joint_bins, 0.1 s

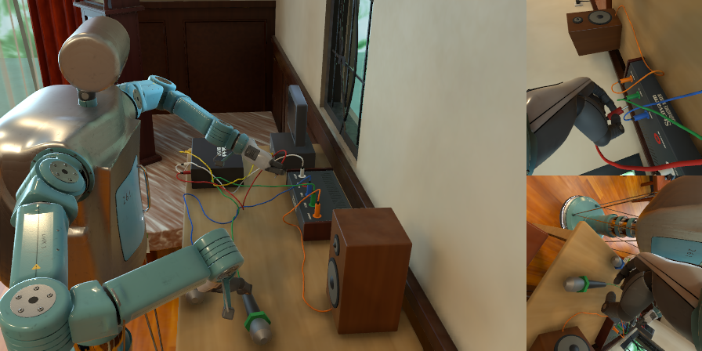R joints 59 76 -55 119 -65 69 40, 405 -245 178, 56 47 -68, -82 44 -37, 10, tips 17 29 107, 18 65 107, 7 43 74. L joints 21 79 -37 128 4 -34 9, 505 346 154, 72 41 -57, -53 84 -7, 0, tips 17 -35 106, 19 -55 108, 6 -45 64. Torso joints 303. Base. Camera 462 -1061 862, -1 89 -46, 100 1 1

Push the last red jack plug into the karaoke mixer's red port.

128 128 128 128 128 128 128 26 128 128 128 128 128 128 128 128 128 108 128 144 110 82 153 154 0 128 128 128 128 128 128 128 128 128 128 128 128 128
